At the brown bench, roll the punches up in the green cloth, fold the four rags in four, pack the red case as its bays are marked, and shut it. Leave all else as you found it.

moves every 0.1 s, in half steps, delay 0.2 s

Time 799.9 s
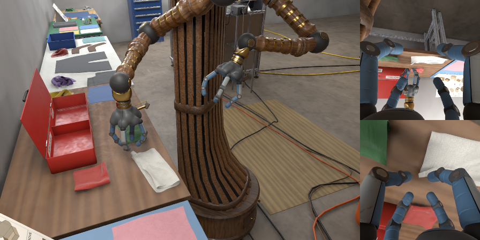C531 R439667489500600500490500400052t500464679i535500679m500535679r465500678e459573589 L537636530452582469587540471099t500560679i560500679m500440679r440500679e668591589

R500504504500536500500e496496499
R500502504500536500500t500499500i499500500m500499500r500499500e494490500
R499502504500536500500t500503499i495500498m500495498r505500498e498498499
R501502503500536500500t500501500i499500500m500499500r501500500e502502501
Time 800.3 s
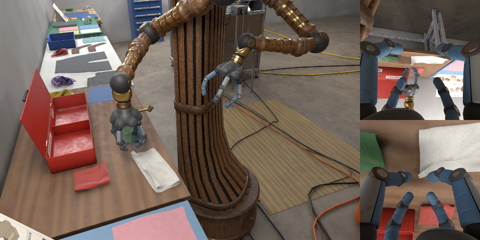C531 R439668490500600500463500407052t500465678i536500679m500536679r464500678e459572589 L537636530452582469587540471099t500560679i560500679m500440679r440500679e668591589

R501502503500536500500t500502499i496500499m500496499r504500499e504504501
R500502504500536500500t500505498i492500497m500492497r508500497e497496501
R500502504500536500500t500500501i499500500m500499500r501500500e495492502
R499500504500534500500t500502500i497500499m500497499r503500499e499498502
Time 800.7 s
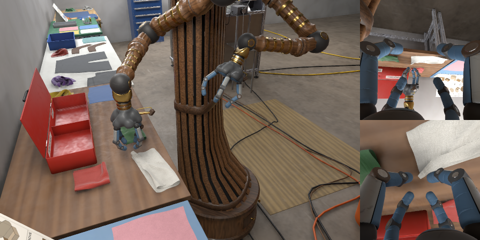C531 R439669490500600500439500421048t500466678i533500678m500533678r467500678e459572589 L537636530452582469587540471099t500560679i560500679m500440679r440500679e668590589

R499502504498534499500t500497501i503500502m500503502r496500502e499498502
R500502504500536500500t500499501i504500502m500504502r496500502e497494501
R500502504500536500500e502502501
R501502503500536500500t500501501i502500501m500502501r499500501e500500500
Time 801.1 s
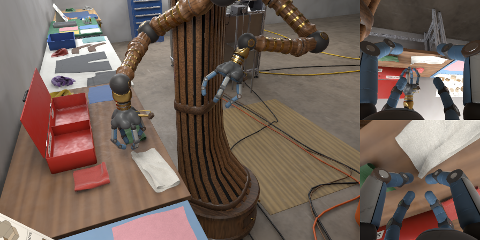C531 R439669491500600500422500437042t500468678i529500677m500529677r470500677e459571589 L537636530452582469587540471099t500560679i560500679m500440679r440500679e668591589

R500502504500536500500t500502499i496500499m500496499r504500499e497496501
R500502504500536500500t500501500i500500501m500500501r501500500e497494501
R500502504500536500500i501500500m500501500e499498502
R500502504500536500500i501500500m500501500e500500500
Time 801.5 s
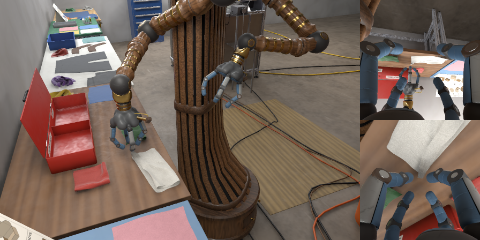C531 R439670491500600500406500465045t500467679i532500679m500532679r468500678e459571589 L537636530452582469587540471099t500560679i560500679m500440679r440500679e668591589

R500502504500536500500e500500500
R499504504500532500500e500500500
R499512502499518502500
R502518501
